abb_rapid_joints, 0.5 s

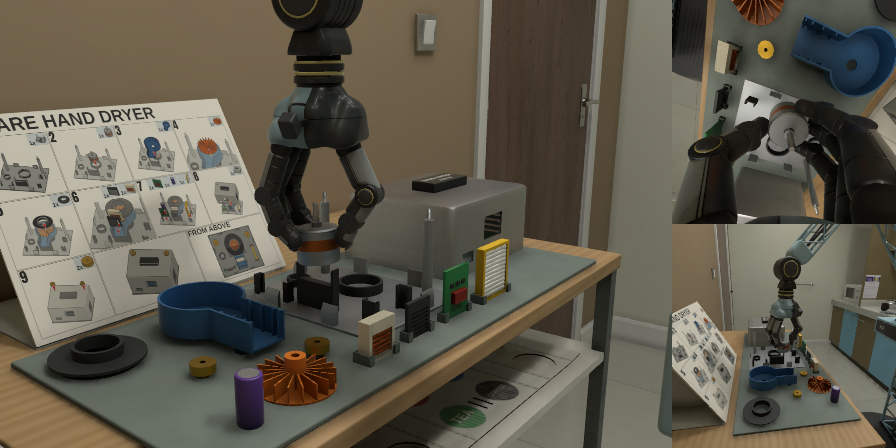R joints 7 29 17 111 -12 42 -8, 662 77 125, 0 0 -100, 90 43 0, 46, tips 0 -30 174, 30 22 176, 0 39 179, -30 22 176. Torso joints 522. Camera 14 625 339, 73 -64 -24, -66 -75 -1
MoveAbsJ [6.6,29.0,17.4,111.0,-12.5,41.9,-7.5], vmax, fine, tool0;
g_MoveTo 46.4;
Set_thumb [0.0,-30.2,174.1];
Set_index [30.3,22.1,175.5];
Set_middle [0.0,39.5,178.7];
Set_ring [-30.3,22.4,175.6];
Set_torso [521.6];

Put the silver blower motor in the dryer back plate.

MoveAbsJ [10.6,32.8,12.0,106.7,-10.3,41.4,-3.1], vmax, fine, tool0;
g_MoveTo 31.4;
Set_thumb [0.0,2.8,160.1];
Set_index [30.3,9.5,171.4];
Set_middle [0.0,3.8,168.5];
Set_ring [-30.3,9.8,171.4];
